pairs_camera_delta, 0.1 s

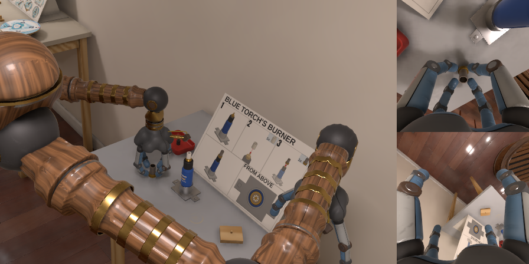R 262 254 1146, -8 82 57, -61 -49 62, 195, tips 0 -110 179, 109 0 179, 0 109 179, -109 0 179. L -159 126 1676, -8 81 57, 68 47 -56, 40, tips 0 29 179, 30 0 179, 0 -30 179, -30 0 179. Base. Camera 1107, 8 -82 -57

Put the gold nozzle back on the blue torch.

R: position x=+0 y=+0 z=+0 | L: position x=-1 y=+4 z=+2 rotation rx=+0.0 ry=+0.1 rz=-0.1 grip=-10 thumb thumb_x=+0 thumb_y=-5 thumb_z=+0 index index_x=-5 index_y=+0 index_z=+0 middle middle_x=+0 middle_y=+6 middle_z=+0 ring ring_x=+6 ring_y=+0 ring_z=+0 | base forward=+0 left=+0 turn_left=+0.0
